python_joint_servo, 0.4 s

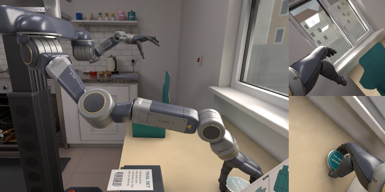R joints 31 64 -49 27 53 -46 -15, 711 -388 836, 0 0 -100, 100 0 0, 77, tips 15 2 125, 21 95 126, 4 93 125, -12 94 122, -27 83 111. L joints 93 85 -62 121 95 -40 6, 468 252 1224, 58 -27 -77, -69 32 -64, 96, tips 15 12 123, 21 -106 124, 4 -107 125, -13 -107 121, -28 -101 104. Torso joints 593. Base. Camera 422 -814 1231, 1 97 -26, 100 -1 1
right.servo_j([0.542, 1.115, -0.857, 0.463, 0.920, -0.807, -0.270])
right.gripper.move(0.077)
right.move_thumb(0.015, 0.002, 0.125)
right.move_index(0.021, 0.095, 0.126)
right.move_middle(0.004, 0.093, 0.125)
right.move_ring(-0.012, 0.094, 0.122)
right.move_little(-0.027, 0.083, 0.111)
left.servo_j([1.628, 1.488, -1.076, 2.112, 1.654, -0.692, 0.102])
left.gripper.move(0.096)
left.move_thumb(0.015, 0.012, 0.123)
left.move_index(0.021, -0.106, 0.124)
left.move_middle(0.004, -0.107, 0.125)
left.move_ring(-0.013, -0.107, 0.121)
left.move_little(-0.028, -0.101, 0.104)
torso.move(0.593)
base.move(0.000, 0.000, 0.000)

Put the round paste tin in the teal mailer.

right.servo_j([0.543, 1.116, -0.857, 0.464, 0.919, -0.807, -0.270])
right.gripper.move(0.058)
right.move_thumb(0.017, 0.040, 0.120)
right.move_index(0.020, 0.075, 0.126)
right.move_middle(0.004, 0.084, 0.125)
right.move_ring(-0.012, 0.090, 0.122)
right.move_little(-0.028, 0.091, 0.109)
left.move_little(-0.028, -0.105, 0.102)
